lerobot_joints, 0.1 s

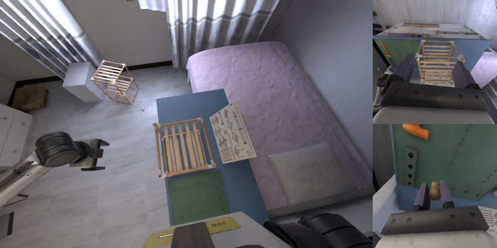R joints -45 26 -53 97 -28 -54 -47, -127 -137 150, 0 0 -100, 88 47 0, 24. L joints 38 74 -49 136 75 -90 139, 337 322 543, 1 -5 -100, 99 -14 1, 84. Torso joints 721. Base. Camera 215 -10 1064, 36 -6 -93, -17 -98 0
{"right_j1.pos": -44.6, "right_j2.pos": 25.7, "right_j3.pos": -53.0, "right_j4.pos": 96.6, "right_j5.pos": -27.7, "right_j6.pos": -53.9, "right_j7.pos": -47.0, "right_grip.pos": 25, "left_j1.pos": 38.1, "left_j2.pos": 73.8, "left_j3.pos": -49.1, "left_j4.pos": 136.3, "left_j5.pos": 75.3, "left_j6.pos": -90.0, "left_j7.pos": 139.1, "left_grip.pos": 90, "t1.pos": 720.6, "forward.pos": 0.0, "left.pos": 0.0, "turn_left.pos": 0.0}

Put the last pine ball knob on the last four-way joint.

{"right_j1.pos": -38.2, "right_j2.pos": 25.1, "right_j3.pos": -59.0, "right_j4.pos": 104.1, "right_j5.pos": -23.2, "right_j6.pos": -65.7, "right_j7.pos": -63.3, "right_grip.pos": 0, "left_j1.pos": 38.1, "left_j2.pos": 73.8, "left_j3.pos": -49.1, "left_j4.pos": 136.3, "left_j5.pos": 75.3, "left_j6.pos": -90.0, "left_j7.pos": 139.1, "left_grip.pos": 90, "t1.pos": 720.6, "forward.pos": 0.0, "left.pos": 0.0, "turn_left.pos": 0.0}
